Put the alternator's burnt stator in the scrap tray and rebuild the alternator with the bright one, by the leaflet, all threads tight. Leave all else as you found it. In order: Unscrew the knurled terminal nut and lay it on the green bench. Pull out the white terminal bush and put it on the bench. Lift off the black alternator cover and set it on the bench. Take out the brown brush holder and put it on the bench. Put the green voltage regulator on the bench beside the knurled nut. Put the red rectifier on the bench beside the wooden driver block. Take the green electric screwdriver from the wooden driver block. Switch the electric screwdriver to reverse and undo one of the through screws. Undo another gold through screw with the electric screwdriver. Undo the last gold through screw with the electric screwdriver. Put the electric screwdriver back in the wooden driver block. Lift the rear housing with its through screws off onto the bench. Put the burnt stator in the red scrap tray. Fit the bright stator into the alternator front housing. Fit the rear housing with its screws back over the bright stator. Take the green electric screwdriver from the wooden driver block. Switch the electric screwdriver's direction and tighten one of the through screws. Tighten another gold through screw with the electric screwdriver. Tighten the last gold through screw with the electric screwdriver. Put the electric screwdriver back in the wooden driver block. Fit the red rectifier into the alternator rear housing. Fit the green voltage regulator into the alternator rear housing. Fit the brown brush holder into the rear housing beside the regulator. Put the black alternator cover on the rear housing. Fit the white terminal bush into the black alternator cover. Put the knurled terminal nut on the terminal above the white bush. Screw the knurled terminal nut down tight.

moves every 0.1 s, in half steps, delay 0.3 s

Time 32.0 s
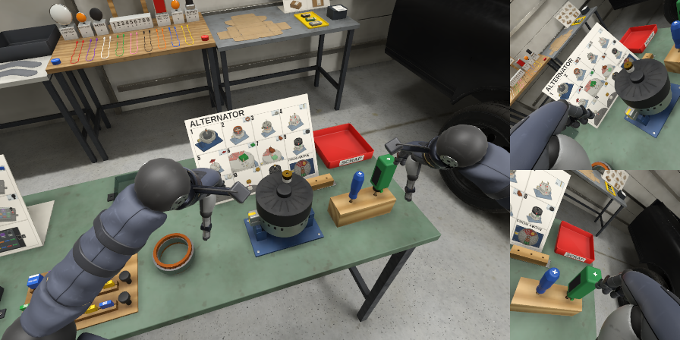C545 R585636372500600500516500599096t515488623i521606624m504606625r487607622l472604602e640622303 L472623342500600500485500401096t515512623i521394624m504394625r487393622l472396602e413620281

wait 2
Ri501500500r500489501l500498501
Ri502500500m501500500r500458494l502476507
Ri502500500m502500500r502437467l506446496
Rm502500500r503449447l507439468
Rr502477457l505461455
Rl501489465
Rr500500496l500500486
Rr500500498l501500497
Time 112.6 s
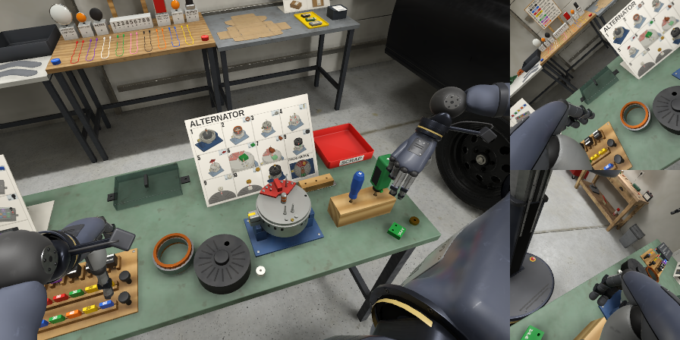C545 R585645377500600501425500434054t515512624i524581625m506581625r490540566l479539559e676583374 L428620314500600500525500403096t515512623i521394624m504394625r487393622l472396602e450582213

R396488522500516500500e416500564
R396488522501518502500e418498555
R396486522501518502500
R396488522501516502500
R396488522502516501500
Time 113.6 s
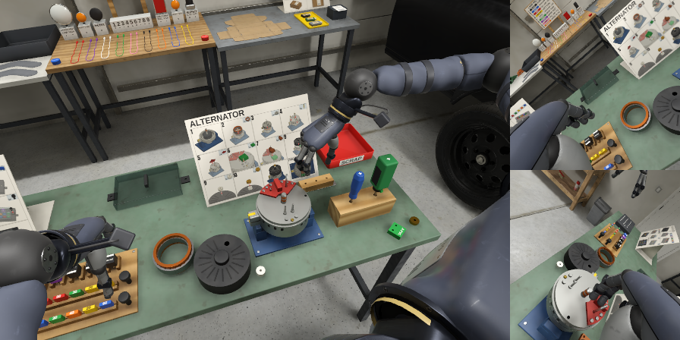C545 R529637389500600500408500460054t515512624i524581625m506581625r490540566l479539559e628583402 L428620314500600500525500403096t515512623i521394624m504394625r487393622l472396602e450582213

R434532515502510501500
R463544509501506502500
R489542505
R502528501
hold
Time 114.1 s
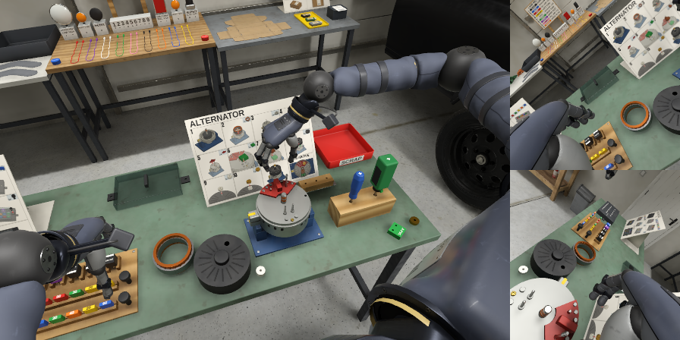C545 R508641393500600499404500471054t515512624i524581625m506581625r490540566l479539559e609584403 L428621314500600500525500403096t515512623i521394624m504394625r487393622l472396602e450582213

hold
hold
Rt500503500i500497500m500498500
Rt500511500i500489500m500489500
Rt500512500i500488500m500488500
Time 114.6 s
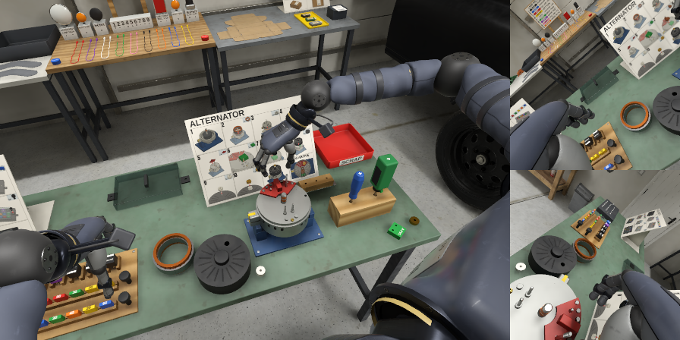C545 R508645393500600500404500471054t515512624i524581625m506581625r490540566l479539559e609586403 L428620314500600500525500403096t515512623i521394624m504394625r487393622l472396602e450582213

Rt500511500i500488500m500488500
Rt500508500i500494500m500495500
Rt500503500i500496500m500496500
Rt500503500
Rt501504499i499497499m500497499
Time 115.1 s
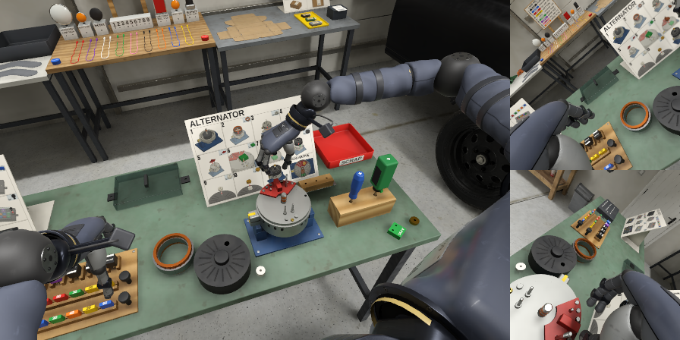C545 R508645393500600500404500471027t515525624i524567626m506567625r490540566l479539559e609586403 L428620314500600500525500403096t515512623i521394624m504394625r487393622l472396602e450582213

Rt500501500i499500500m500499500
hold
Ri500501500
Ri501500500m500501500
hold
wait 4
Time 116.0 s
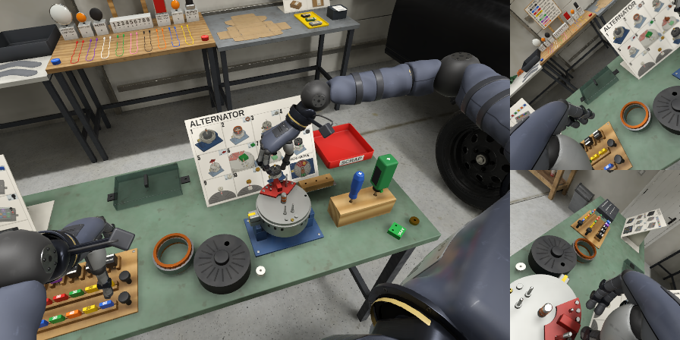C545 R508645393500600500404500471022t515528624i524565625m506566625r490540566l479539559e609586403 L428620314500600500525500403096t515512623i521394624m504394625r487393622l472396602e450582213

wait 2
R500510500
R500522500
R502530499
R501532502
R500534500e496510499
R500534500
R500530500
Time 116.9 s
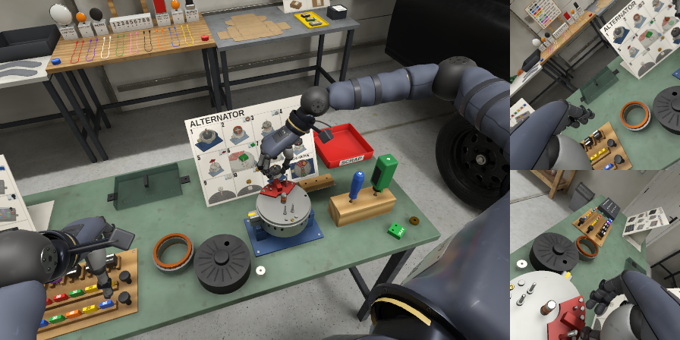C545 R508651393500600500404500471022t515528624i524565625m506566625r490540566l479539559e609589403 L428620314500600500525500403096t515512623i521394624m504394625r487393622l472396602e450582213

R502528499
R502518499500502500500
hold
hold
Ri500502500
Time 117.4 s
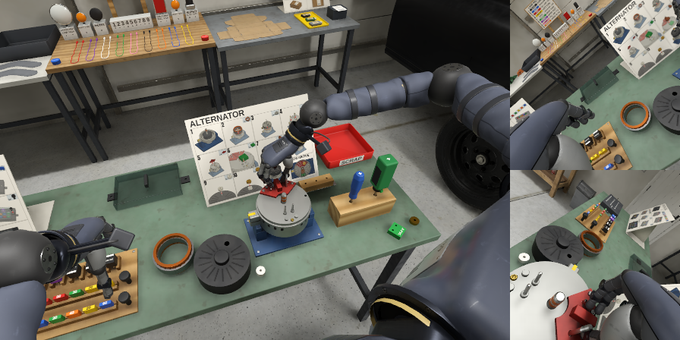C545 R508658393500600500404500471022t515528624i524563625m506566625r490540566l479539559e608592402 L428620314500600500525500403096t515512623i521394624m504394625r487393622l472396602e450582213

Rt500503500i500499500m500498500
Rt500505500i500497501m500495500
Rt500505500
Rt500505500i500495500m500495500
Rt500505500i500493500m500495500
Rt500505500m500495500
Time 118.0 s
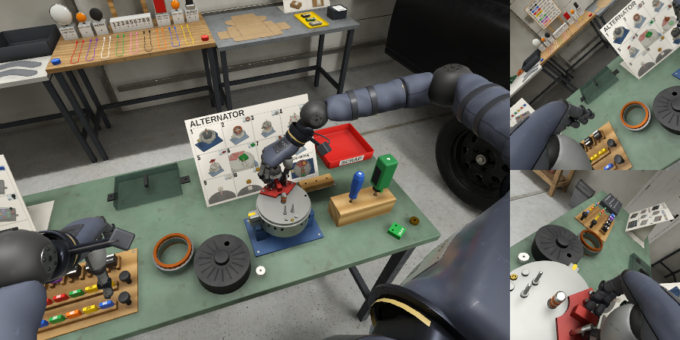C545 R508658393500600500404500472015t515531625i524561626m506562625r490540566l479539559e608592402 L428620314500600500525500403096t515512623i521394624m504394625r487393622l472396602e450582213

Rt500505499i499497499m500499499
Rt502516494i498493496m500495496r500501498l500500499
Rt503526489i497489494m499490494r500500497l501500497
Rt504529487i497486494m499487494
Ri497485494r500500497
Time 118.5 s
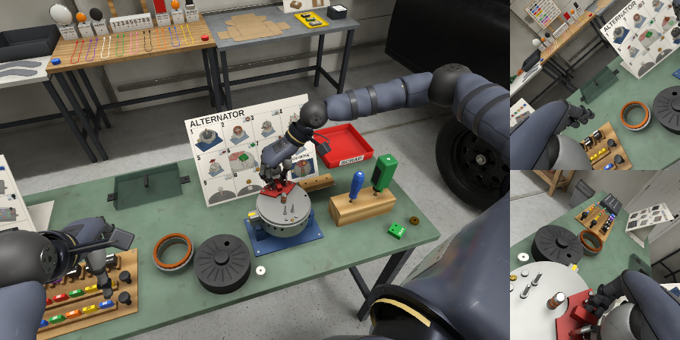C545 R508658393500600500404500472011t515533625i524558626m506559625r490540566l479539559e608592402 L428620314500600500525500403096t515512623i521394624m504394625r487393622l472396602e450582213

Rt503526488r500500497l500500498
Rl500500498
Rr499500497l500500498
Rl500501498
R500498500r500501497l500501498
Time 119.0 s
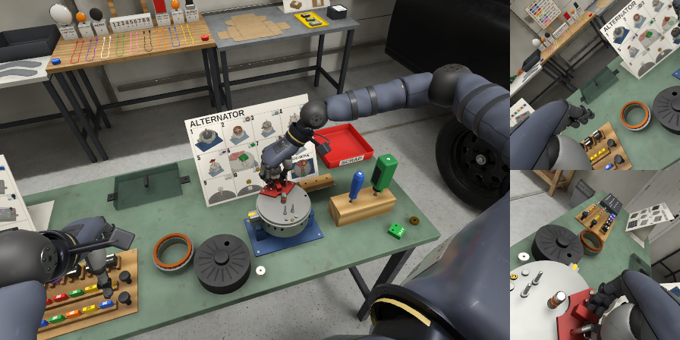C545 R508659393500600500404500472008t515535624i523559625m506559625r491540560l479539555e608592402 L428620314500600500525500403096t515512623i521394624m504394625r487393622l472396602e450582213

R500484500
R500464500t503526489r500501498l500501498
R500446500
R499432498
R501422498r500502499l500501499e505460503
R504418501e507454504
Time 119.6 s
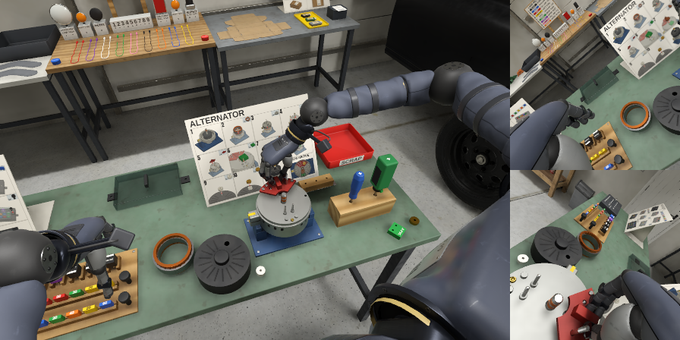C545 R508654394500600500404500472008t515535624i523558625m506559625r490541557l478541552e609589403 L428620314500600500525500403096t515512623i521394624m504394625r487393622l472396602e450582213

R533444513
R571480529
R595508539
R603524541e588510489
R601532540
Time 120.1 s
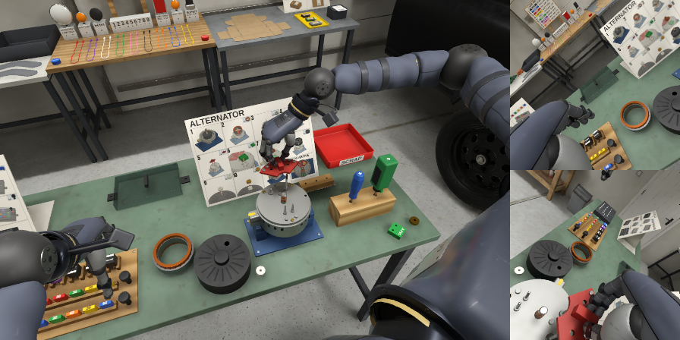C545 R513636395500600500404500472008t515535624i523558625m506559625r490543556l478542551e617582403 L428621314500600500525500403096t515512623i521394624m504394625r487393622l472396602e450582213

R598532538
R597532539
R597530541
R599530540
R601530540e562500470
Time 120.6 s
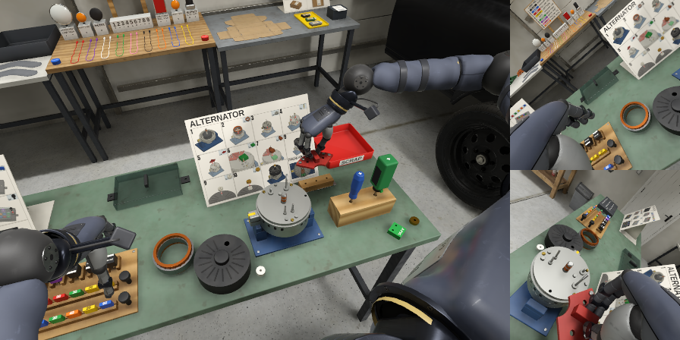C545 R540643406499600500404499472008t515535624i523558625m506559625r490543556l478542551e642586398 L428620314500600500525500403096t515512623i521394624m504394625r487393622l472396602e450582213

R599532540e556496469
R597532539500502500500
R590546537
R582562532
R561580524499500498500
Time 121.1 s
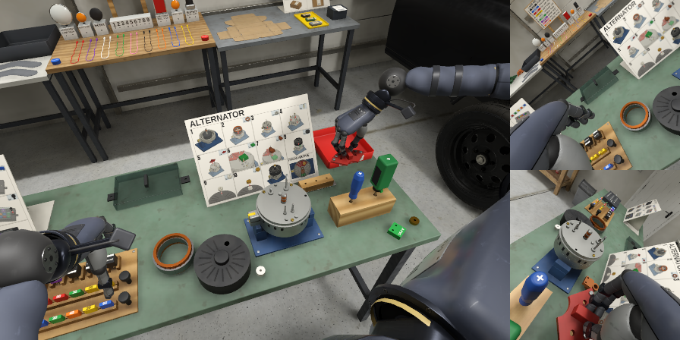C545 R567652417499600500404499472008t515535624i523558625m506559625r490543556l478542551e659587389 L428620314500600500525500403096t515512623i521394624m504394625r487393622l472396602e450582213

R540596516
R519606509
R507606504e469536515
R500592500
R499572498
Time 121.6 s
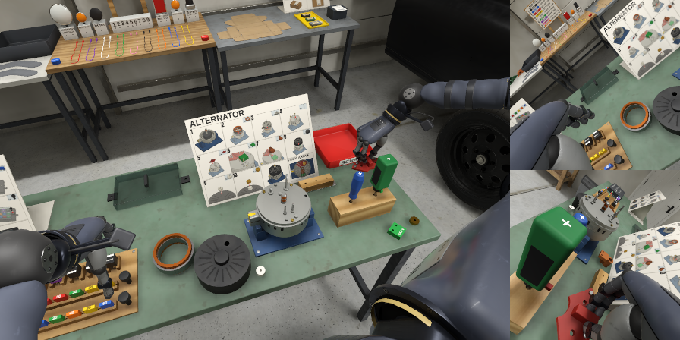C545 R585673424500600499404499473008t515535624i523558625m506559625r490543556l478542551e660594387 L429620314500600500525500403096t515512623i521394624m504394625r487393622l472396602e450582213

R499552498
R500534500
R500518500
hold
hold
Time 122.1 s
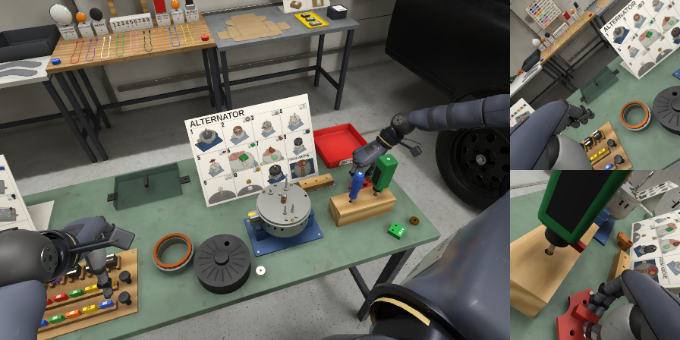C545 R585694424500600499404500473008t515535624i523558625m506559625r490543556l478542551e654602389 L428620314500600500525500403096t515512623i521394624m504394625r487393622l472396602e450582213

Rt502522492i499488496m499489495
Rt501510497i500495498m500495498
Rt500499500i500501500m500501500
Rt500499500i499502500m500502500
Rt500498500i499503500m500503500
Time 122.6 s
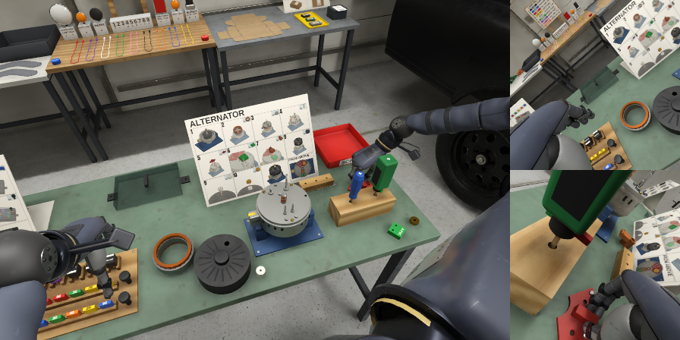C545 R585695424500600500404500473008t514535624i523558625m506558625r490543556l478542551e654602389 L428620314500600500525500403096t515512623i521394624m504394625r487393622l472396602e450582213

Rt500497500i499504500m500504500
Rt500495500i500505500m500505500r500499504l501498502
Rt501495500i501503500m500503500l500499503
Rt501495500r500498507l501498506
Rt501498500l500499504
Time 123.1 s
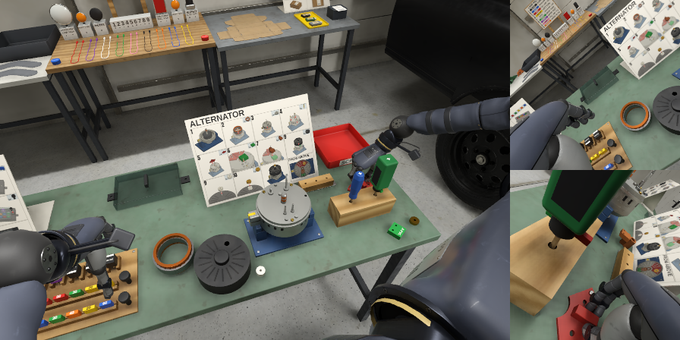C545 R585695424500600500404500473016t514531624i522563625m506563625r490543556l478542551e654602389 L428620314500600500525500403096t515512623i521394624m504394625r487393622l472396602e450582213

Rt500501500r499501503
Rr500500502l500500502
Rr500500502
R500488500r500499502
R500472500l500500501
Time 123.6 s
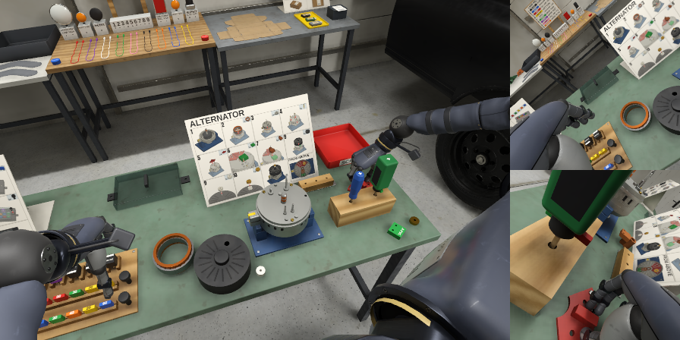C545 R585695424500600500404500473022t515528624i523565625m506565625r490541564l478540557e654602389 L428620314500600500525500403096t515512623i521394624m504394625r487393622l472396602e450582213

R500448500
R502430499r500500501
R500416500l501500501e525458493
R499408498e526454490
R500404500l501499501
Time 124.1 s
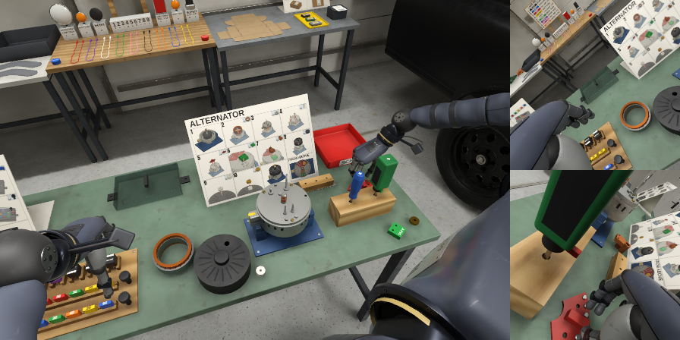C545 R585685424500600500404500473021t515528624i523565625m506565625r490541566l478540559e658597388 L428620314500600500525500403096t515512623i521394624m504394625r487393622l472396602e450582213

R500406500
R500410500
R500420500
R500438500
R500458500
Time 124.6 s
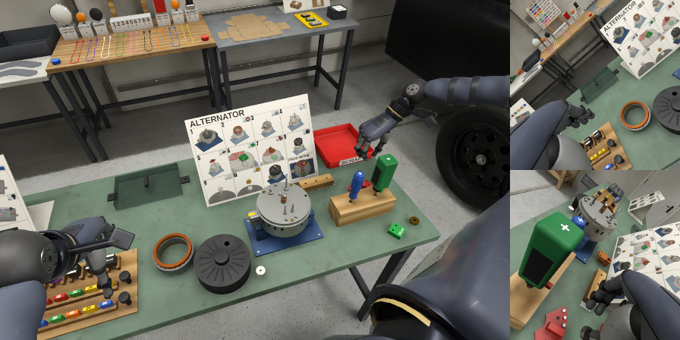C545 R585659424500600500404500473021t515528624i523565625m506565625r490541566l479539560e664588385 L428620314500600500525500403096t515512623i521394624m504394625r487393622l472396602e450582213

R500478500
hold
hold
hold
B497500498
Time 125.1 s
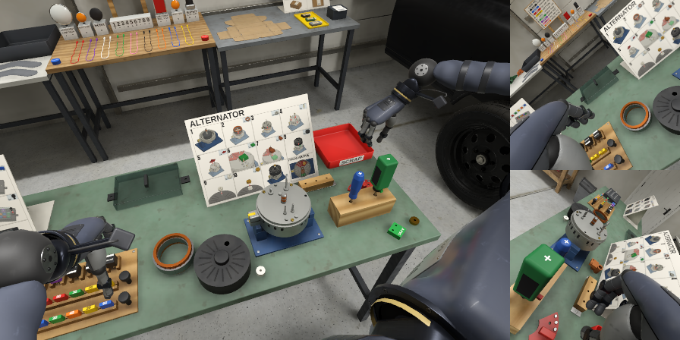C545 R585649424500600500404500473021t515528624i523565625m506565625r490541566l479539560e666586383 L428620314500600500525500403096t515512623i521394624m504394625r487393622l472396602e450582213

B487500489
B474501479
B468501474
L512492490 B474500480
B487500491
L490506509
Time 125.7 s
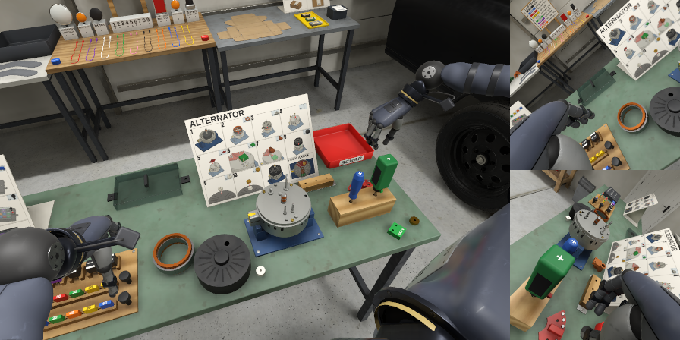C545 R595650418500600499403500477021t515528624i523565625m506565625r490541566l479539560e676586371 L433621315501600500520499402096t515512623i521394624m504394625r487393622l472396602e451582212

hold
hold
hold
hold
hold
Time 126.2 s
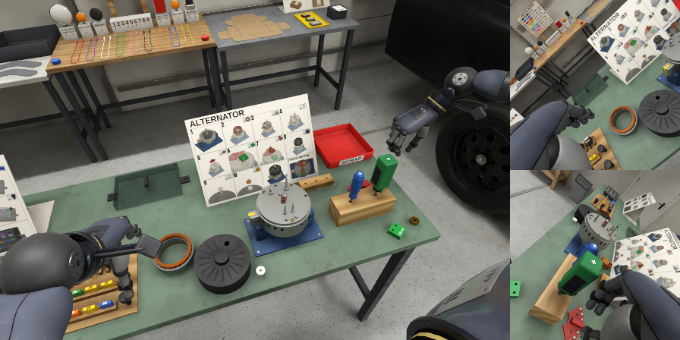C545 R601650413500600499402500479021t515528624i523565625m506565625r490541566l479539560e680586367 L437621315500600500518500402096t515512623i521394624m504394625r487393622l472396602e452582211

hold
hold
hold
R502480499
R503460497500502500500
